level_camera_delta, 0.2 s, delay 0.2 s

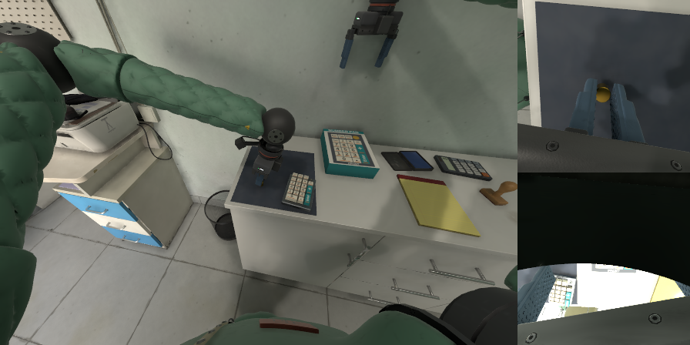R 327 139 637, 0 100 0, 99 0 11, 110. L 5 421 393, -19 98 7, 35 0 94, 16. Camera 465, 0 70 71, 100 0 0

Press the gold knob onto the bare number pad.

R501500500500500500500 L571474506500500500495
